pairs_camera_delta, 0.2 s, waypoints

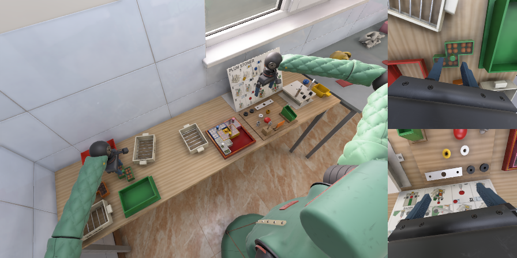R 438 -244 1105, 8 57 82, -84 48 -26, 110. L -403 215 960, 8 57 82, 19 80 -57, 42. Base. Camera 958, -8 -57 -82

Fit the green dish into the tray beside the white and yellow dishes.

R: position x=+0 y=+0 z=+0 | L: position x=+1 y=+1 z=+2 rotation rx=+0.1 ry=-0.1 rz=+0.1 | base forward=+0 left=+0 turn_left=+0.0
